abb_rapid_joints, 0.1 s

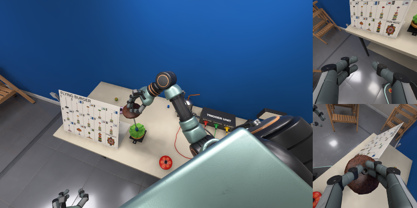R joints 12 9 113 49 -97 22, 510 -123 1179, 29 64 -71, 96 -15 25, 8, tips 0 -13 145, 12 9 145, -12 15 147. L joints -51 2 135 0 -37 69, 321 240 1046, 73 0 -69, -26 -93 -27, 32, tips 0 25 146, 12 -24 147, -12 -24 147. Torso joints 945. Base. Head -30 52. Camera 117 -38 1700, 53 -31 -79, -50 -87 0
T_ROB_R: MoveAbsJ [12.1,8.8,112.9,49.1,-97.4,22.0], vmax, fine, tool0;
T_ROB_R: g_MoveTo 7.6;
T_ROB_R: Set_thumb [0.0,-12.8,145.5];
T_ROB_R: Set_index [11.5,9.1,145.4];
T_ROB_R: Set_middle [-11.5,14.7,147.3];
T_ROB_L: MoveAbsJ [-51.2,1.6,135.1,0.1,-37.1,69.5], vmax, fine, tool0;
T_ROB_L: g_MoveTo 31.7;
T_ROB_L: Set_thumb [0.0,24.8,145.7];
T_ROB_L: Set_index [11.5,-24.1,146.5];
T_ROB_L: Set_middle [-11.5,-24.1,146.5];
Set_torso [945.0];
Set_base [0.0,0.0,0.0];
Set_head [-30.0,52.0];

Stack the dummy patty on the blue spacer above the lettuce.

T_ROB_R: MoveAbsJ [11.8,8.7,112.6,48.9,-97.1,21.6], vmax, fine, tool0;
T_ROB_R: g_MoveTo 0.0;
T_ROB_R: Set_thumb [0.0,-9.8,143.5];
T_ROB_R: Set_index [11.5,9.3,145.4];
T_ROB_R: Set_middle [-11.5,8.7,145.3];
T_ROB_L: g_MoveTo 32.1;
T_ROB_L: Set_thumb [0.0,24.9,145.7];
T_ROB_L: Set_index [11.5,-24.6,146.5];
T_ROB_L: Set_middle [-11.5,-24.6,146.5];
Set_base [0.1,0.0,0.0];
